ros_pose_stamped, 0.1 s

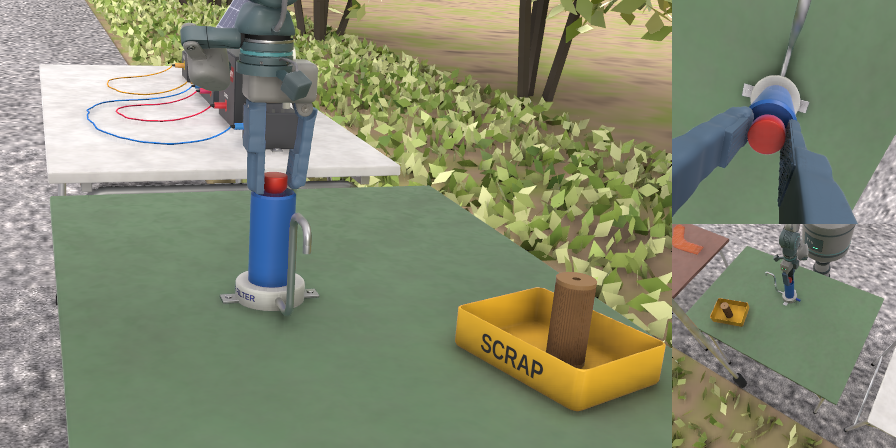R 532 123 954, 0 0 -100, -98 -18 0, 31. Camera 477 -971 1250, 13 94 -30, 99 -12 6
pose: {position: {x: 0.5321, y: 0.1230, z: 0.9544}, orientation: {x: 0.768, y: -0.640, z: 0.001, w: 0.002}}
gripper: {position: 0.0308}

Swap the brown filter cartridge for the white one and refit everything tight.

pose: {position: {x: 0.5325, y: 0.1312, z: 0.9549}, orientation: {x: 0.574, y: -0.819, z: -0.003, w: 0.001}}
gripper: {position: 0.0206}
